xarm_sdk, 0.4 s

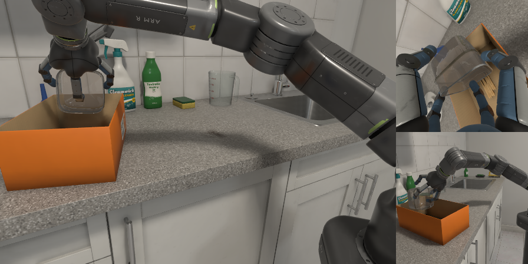R 728 -99 163, 48 -56 -68, -35 58 -73, 89, tips 0 -71 147, 58 0 148, 0 34 147, -58 0 148. Camera 279 386 262, 27 -90 -35, -96 -29 2
arm.set_servo_cartesian([727.8, -98.9, 163.4, -132.7, 4.8, -143.9])
arm.set_gripper_position(506)
arm.move_thumb(0.0, -71.5, 146.8)
arm.move_index(57.9, 0.4, 147.6)
arm.move_middle(0.0, 33.9, 146.9)
arm.move_ring(-57.8, 0.4, 147.6)

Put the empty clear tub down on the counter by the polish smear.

arm.set_servo_cartesian([699.2, -131.3, 211.1, -156.3, 19.6, -162.3])
arm.set_gripper_position(505)
arm.move_thumb(0.0, -71.7, 146.9)
arm.move_index(43.4, 0.0, 146.9)
arm.move_middle(0.0, 33.8, 147.0)
arm.move_ring(-43.3, 0.0, 146.9)
